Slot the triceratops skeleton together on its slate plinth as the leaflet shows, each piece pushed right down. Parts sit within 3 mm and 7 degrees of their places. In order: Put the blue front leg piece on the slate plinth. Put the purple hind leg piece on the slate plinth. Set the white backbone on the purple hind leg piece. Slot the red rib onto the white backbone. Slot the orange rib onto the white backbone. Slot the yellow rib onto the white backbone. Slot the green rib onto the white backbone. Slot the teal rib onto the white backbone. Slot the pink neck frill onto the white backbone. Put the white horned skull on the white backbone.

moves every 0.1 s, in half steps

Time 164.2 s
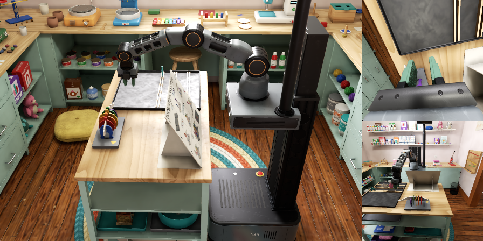C534 R436733683502598521599500490031e514662667

R511508536494538502500
R512506535496538501500
R512508538496538501500
R511508536494538502500
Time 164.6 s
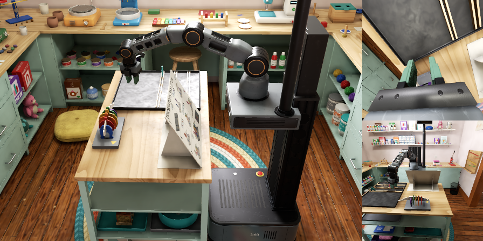C534 R440734691506598516592501462031e515662672

R511508536494538502500
R511508536494538502500
R511508536497536502500
R511508536497536502500
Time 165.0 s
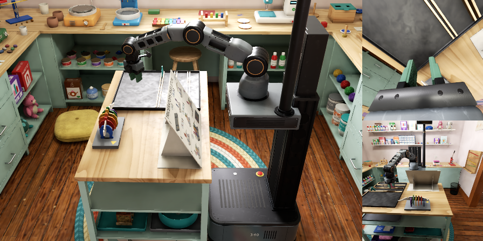C534 R443735697508599511580500440031e516662676

R511506534495536503500
R512506535496538505500
R512504535496538505500
R512504535498538504500
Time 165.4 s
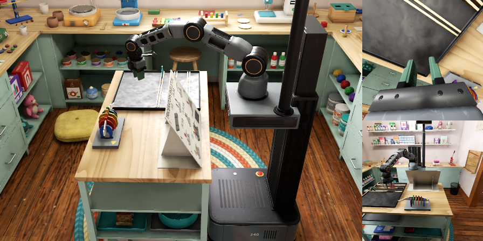C534 R445736705507600506560500420031e518659681

R513504533498538504500
R514504531498538504500
R516504530499538506500
R515508536499538506500
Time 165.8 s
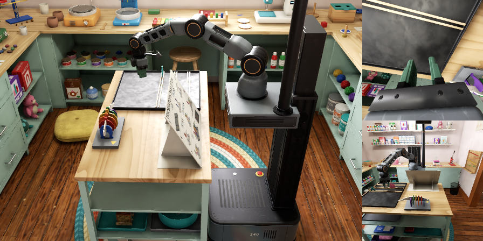C534 R449736713505600502532501405031e520657684

R513508540498536504500
R513508540498538504500
R513508537499538506500
R513506537500538507500
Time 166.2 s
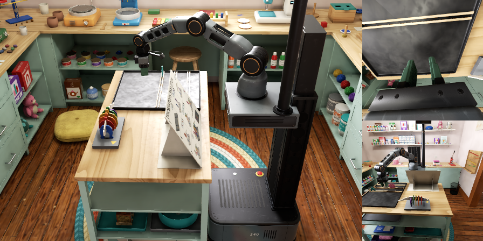C534 R452738721502600500504500400031e523656688

R513506537499538506500
R513508537501538504500
R513508537501538504500
R513506537502538506500
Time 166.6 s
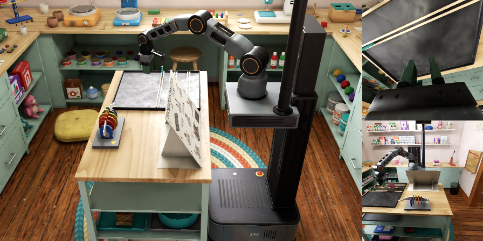C534 R455738728498600501476500403031e525655692

R513506537502538506500
R513506537503536505500
R514506534502534503500
R508504522501522502500
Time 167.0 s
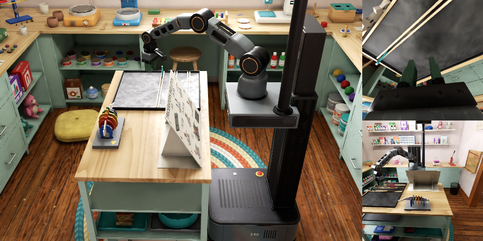C534 R458739736495600504451501413031e527655695

hold
hold
hold
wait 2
R503502501
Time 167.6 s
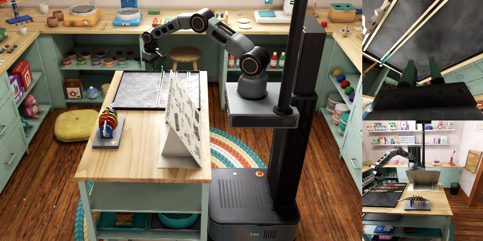C534 R458739737495600504448501415031e527655695

hold
hold
hold
R506504515501516502500
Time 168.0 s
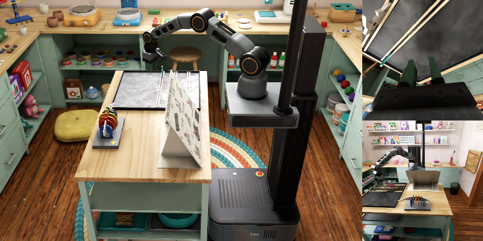C534 R459739737495600504448501415031e527654695

R512506531502532503500
R514508539503538505500
R514508539503538505500
R516506537503536505500
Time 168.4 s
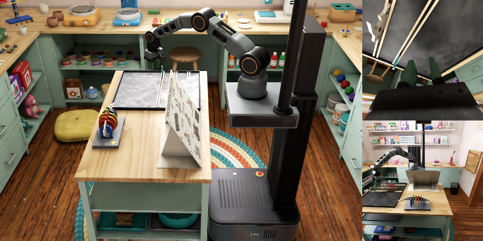C534 R462740744493599508428501431031e529655698

R514506539505538504500
R514506539504538502500
R513506537504538502500
R516506537504538502500
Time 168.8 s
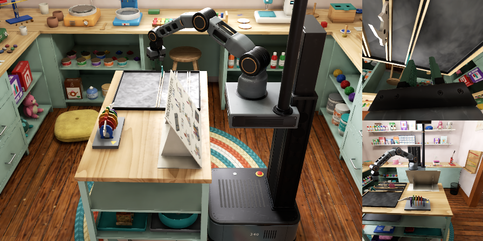C534 R465741752494599513411500454031e530656701

R516508537506538501500
R516508537506536501500
R514508534506534501500
R513510533504532502500
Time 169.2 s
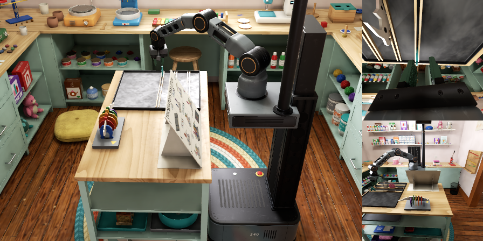C534 R468742760497598518402501479031e531658703

R512514528504528502500
R509514523503524501500
R508514519503518501500
R506512515503514501500
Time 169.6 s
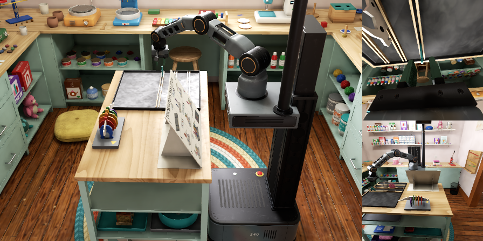C534 R471744765500598520400500497031e531661706

R502510511502510499500
R502510506
R499510503500502500500
R501506502
